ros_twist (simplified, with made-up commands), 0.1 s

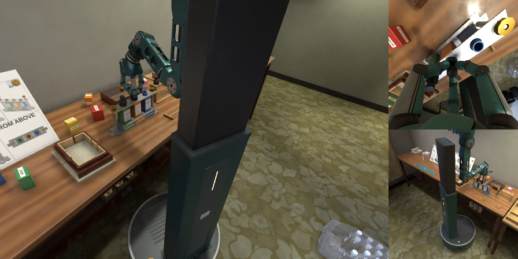R 366 58 156, -5 -4 -100, -73 -68 7, 15, tips 0 -17 152, 12 7 153, -15 9 153. Base. Camera -463 367 634, 61 -51 -61, -57 -82 12

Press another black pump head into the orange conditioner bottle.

twist: {linear: {x: 0.000, y: 0.000, z: 0.000}, angular: {x: 0.00, y: 0.00, z: 0.00}}
gripper: {position: 0.000}
thumb: {thumb_x: 0.000, thumb_y: 0.000, thumb_z: 0.000}
index: {index_x: 0.000, index_y: 0.000, index_z: 0.000}
middle: {middle_x: 0.000, middle_y: 0.000, middle_z: 0.000}
cmd_vel: {linear: {x: 0.000, y: 0.000}, angular: {z: 0.00}}
